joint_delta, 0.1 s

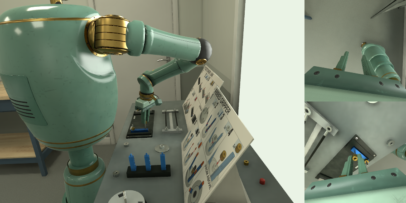R joints 78 36 -117 118 -138 65 -15, 311 -113 76, 0 17 -99, -100 2 0, 15. L joints 55 90 -75 123 101 -84 59, 301 422 172, 0 0 -100, 0 -100 0, 40. Torso joints 462. Base. Camera -442 -707 508, 77 55 -33, 56 -83 -8

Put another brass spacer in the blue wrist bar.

R493497499493495495501485 B500500500
